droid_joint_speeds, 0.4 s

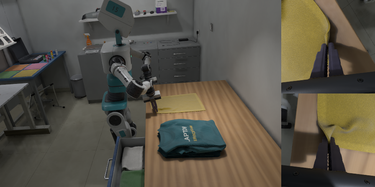R joints 69 70 -107 140 -132 60 -9, 296 -203 828, 19 20 -96, 98 -5 18, 3. L joints 58 33 -94 130 43 -75 158, 300 13 829, 17 -31 -94, -83 47 -31, 5. Torso joints 397. Base. Camera 188 -1645 1697, 0 90 -44, 99 -5 -9

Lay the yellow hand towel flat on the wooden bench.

[-0.03, 0.14, -0.03, 0.06, -0.04, -0.05, -0.06, 0.97, -0.01, 0.02, -0.01, 0.02, -0.02, 0.00, 0.00, 1.00, 0.000, 0.000, 0.000, 0.000]
